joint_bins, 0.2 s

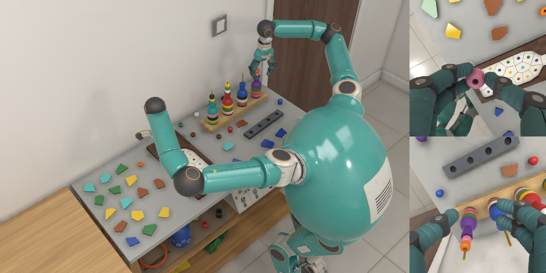R joints 111 77 -64 105 106 -101 -6, 477 -242 253, 0 0 -100, 48 88 1, 45, tips 0 -32 145, 12 30 146, -12 31 146. L joints 111 93 -71 97 -74 101 -7, 478 390 260, 0 0 -100, 79 -62 0, 13, tips 0 16 145, 12 -13 146, -12 -16 147. Torso joints 416. Base. Camera -377 1053 1434, 48 -51 -71, -75 -66 -4

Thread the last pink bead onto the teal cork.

128 129 128 128 128 128 127 92 128 128 128 128 128 128 128 128 128 128 128 128 128 128 128 129 1 128 128 128 128 128 128 128 128 128 128 129 126 119
